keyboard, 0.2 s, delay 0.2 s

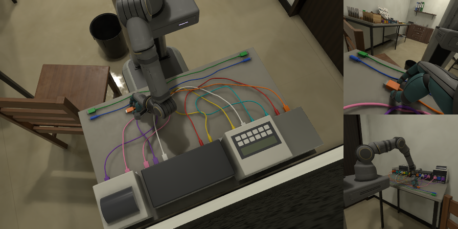R -205 962 386, -49 85 -19, -37 0 93, 10, tips 13 23 104, 13 55 105, 5 36 62. Base. Camera 974, -5 94 35, 100 5 0

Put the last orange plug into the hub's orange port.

> x10 thumb 1 3 -1 index 1 -2 -1 middle 0 0 -1
